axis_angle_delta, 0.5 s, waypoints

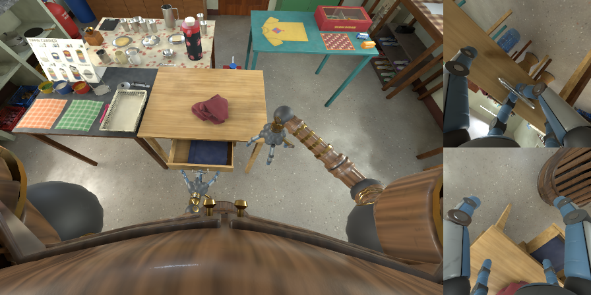R 533 -246 231, 0 0 -100, 0 100 0, 195, tips 0 -110 179, 109 0 179, 0 109 179, -109 0 179. L 413 153 46, 91 -1 -42, -42 0 -91, 0, tips 0 9 179, 115 0 177, 0 -3 176, -124 0 174. Base. Camera 97 1 1077, 44 2 -90, 4 -100 0

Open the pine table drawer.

right position: 0.0 0.0 0.0
left position: -1.2 0.0 0.2; rotation: 0.39 0.84 -0.39 0.2; thumb: 0.0 -2.8 -2.1; index: 0.0 0.0 0.0; middle: 0.0 3.4 -3.0; ring: -0.5 0.0 -0.4
base: 0.0 0.0 0.0
